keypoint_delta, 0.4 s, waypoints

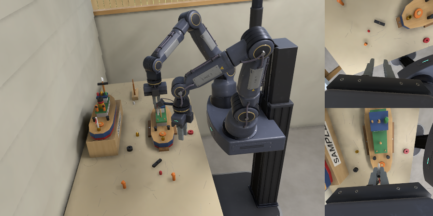R -85 721 1240, 1 100 -2, 100 0 5, 7. L 26 718 980, -1 100 1, 42 0 91, 27. Base. Camera 914, -4 51 86, 100 8 0

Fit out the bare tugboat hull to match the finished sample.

R516541423507500500494500500 L500500500500500500500500500 B500500500
